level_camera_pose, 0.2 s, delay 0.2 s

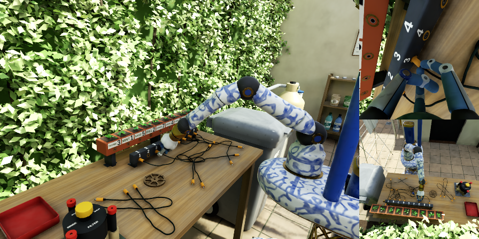R -81 555 1088, -49 77 42, 57 64 -52, 18, tips 0 29 102, 9 7 145, -9 8 144. Base. Camera 602, 1 32 95, 100 -4 0
R480639522451577542557564448018t500500500i500500500m500500500 B500500500

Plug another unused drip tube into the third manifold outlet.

R482640521450576542556565449013i485495492m517492489
